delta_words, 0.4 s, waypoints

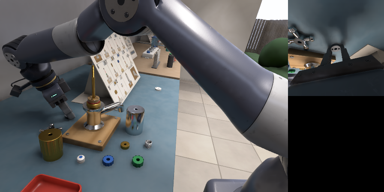R -217 318 503, 36 90 23, -56 1 83, 30. Camera 1194, 4 42 91, 99 -11 0

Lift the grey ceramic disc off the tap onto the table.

R down 2 near 1 tipaway 0 open 13
